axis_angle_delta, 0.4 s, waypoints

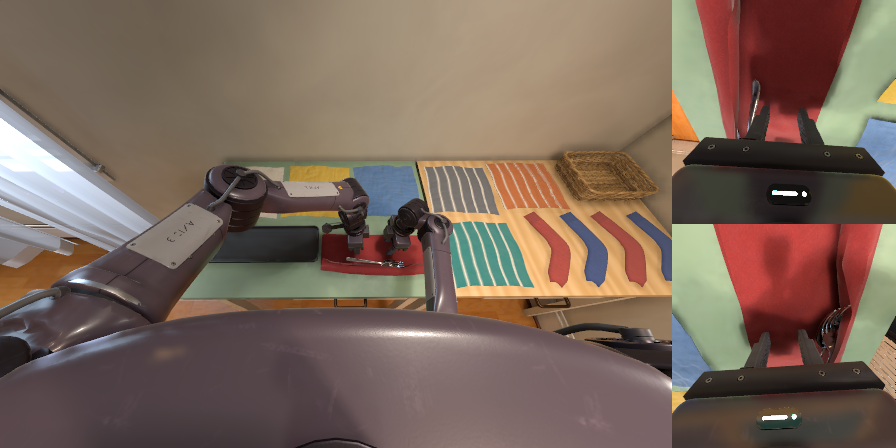R 454 -191 806, -5 14 -99, -100 -2 5, 40. L 454 -76 806, -5 -14 -99, 100 0 -5, 40. Base. Head 0 60. Camera 122 -1 1549, 49 0 -87, 0 -100 0

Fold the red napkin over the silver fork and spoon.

right position: -0.1 0.0 -1.1; rotation: -0.13 0.88 -0.46 0.1
left position: -0.2 -0.4 -1.2; rotation: -0.96 0.10 -0.27 0.1
head: 0.0 -0.1
